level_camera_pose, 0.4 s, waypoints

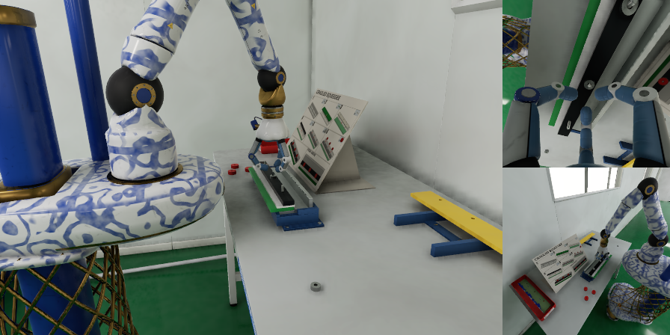R 51 314 952, 0 100 0, 100 0 5, 29, tips 0 -22 132, 19 11 132, -19 11 132. Base. Camera 406, -1 30 95, 100 4 0
R513579488500600500600500505029t500500500i500500500m500500500 B500500500

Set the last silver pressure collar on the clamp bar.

R517575449500600500600500505030i501500500m499501500
